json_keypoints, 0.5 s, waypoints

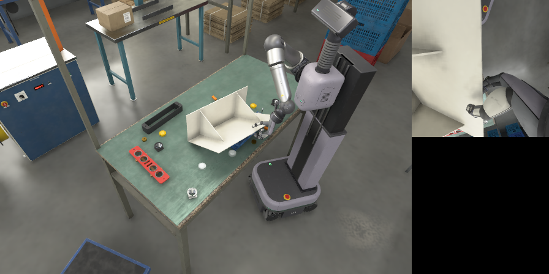R 396 95 947, 85 -36 -39, -19 48 -86, 32, tips 13 18 104, 20 62 105, 5 62 105, -8 34 56. Base. Camera 877 944 1915, -17 -66 -74, -97 24 1
{"arm": {"points": [294.6, 138.7, 993.3, 401.4, 83.1, 969.1, 391.4, 107.8, 924.3], "thumb": [13.0, 17.5, 104.0], "index": [19.7, 62.1, 105.3], "middle": [5.3, 62.3, 104.9], "ring": [-8.5, 33.9, 55.5]}, "base": [0.0, 0.0, 0.000]}

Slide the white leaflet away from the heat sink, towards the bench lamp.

{"arm": {"points": [297.7, 136.8, 992.2, 403.9, 82.7, 965.3, 395.1, 104.4, 926.0], "thumb": [13.0, 20.3, 104.0], "index": [19.8, 57.7, 105.3], "middle": [5.3, 59.0, 104.9], "ring": [-8.2, 33.9, 55.3]}, "base": [0.3, -0.1, 0.001]}
